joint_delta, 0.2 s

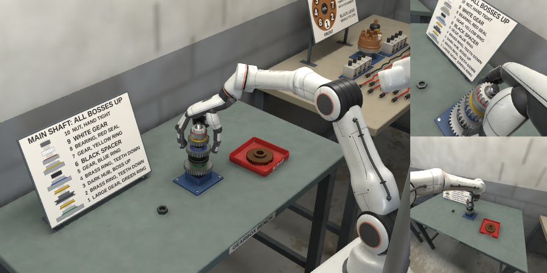R joints 8 33 77 23 60 -71, 759 48 152, -10 17 -98, 86 51 0, 91, tips 20 10 177, 34 122 179, 9 122 179, -14 61 82, -31 58 74. Torso joints 523. Base. Camera -439 1083 1202, 63 -56 -54, -66 -75 1

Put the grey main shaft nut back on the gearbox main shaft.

R500491478475530516513t501493500i500507500m500507500r500496508l501498505 B500500500
